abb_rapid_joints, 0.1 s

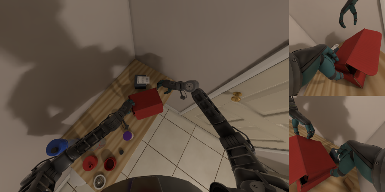R joints 16 38 -27 95 77 -53 -38, 526 -161 1010, 4 29 -96, 58 77 26, 52, tips 15 13 124, 21 80 125, 4 80 125, -13 80 121. L joints 4 42 -49 117 -2 -39 43, 421 82 950, 23 -17 -96, -85 44 -28, 46, tips 15 -16 125, 21 -75 125, 4 -78 125, -13 -79 121. Torso joints 623. Base. Camera 217 -4 1682, 38 -3 -93, -7 -100 0
T_ROB_R: MoveAbsJ [16.4,37.5,-26.8,95.5,77.1,-53.3,-38.0], vmax, fine, tool0;
T_ROB_R: g_MoveTo 51.9;
T_ROB_R: Set_thumb [15.4,13.1,124.4];
T_ROB_R: Set_index [21.2,80.1,125.2];
T_ROB_R: Set_middle [4.0,79.9,125.1];
T_ROB_R: Set_ring [-12.7,80.3,121.4];
T_ROB_L: MoveAbsJ [3.7,41.7,-49.1,116.7,-1.7,-38.8,42.7], vmax, fine, tool0;
T_ROB_L: g_MoveTo 46.2;
T_ROB_L: Set_thumb [15.3,-15.5,124.8];
T_ROB_L: Set_index [21.2,-74.9,125.4];
T_ROB_L: Set_middle [4.1,-78.5,125.3];
T_ROB_L: Set_ring [-12.6,-79.1,121.4];
Set_torso [622.6];
Set_base [0.0,0.0,0.0];

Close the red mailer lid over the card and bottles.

T_ROB_R: MoveAbsJ [21.2,37.7,-31.9,105.9,54.9,-58.5,-12.4], vmax, fine, tool0;
T_ROB_R: g_MoveTo 58.4;
T_ROB_R: Set_thumb [15.4,10.4,124.4];
T_ROB_R: Set_index [21.2,83.9,125.2];
T_ROB_R: Set_middle [4.0,83.9,125.1];
T_ROB_R: Set_ring [-12.7,84.3,121.4];
T_ROB_L: MoveAbsJ [7.0,46.6,-48.9,118.0,6.2,-38.5,41.1], vmax, fine, tool0;
T_ROB_L: Set_thumb [15.4,-15.9,124.7];
T_ROB_L: Set_index [21.2,-74.1,125.1];
T_ROB_L: Set_ring [-12.5,-78.5,121.5];
Set_base [0.1,0.1,0.0];
